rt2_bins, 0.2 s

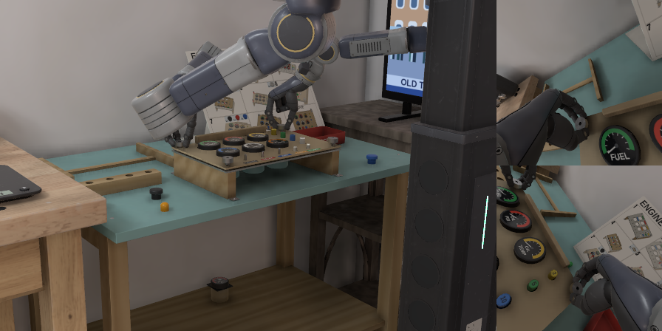R 577 -158 90, 0 1 -100, 86 50 0, 16, tips 15 32 124, 24 63 125, 6 63 125, -10 40 59, -21 40 54. L 577 162 89, 0 0 -100, -96 -28 0, 15, tips 16 -31 124, 24 -60 125, 5 -62 125, -10 -41 59, -21 -40 54. Base. Camera -845 1020 500, 77 -58 -27, -60 -80 1

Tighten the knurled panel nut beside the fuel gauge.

0 128 128 128 127 130 74 254 128 128 128 128 128 128 128 128 128 128 128 128 128 128 127 128 128 129 128 128 72 254 128 128 128 128 128 128 128 128 128 128 128 128 128 127 126 128 128 128
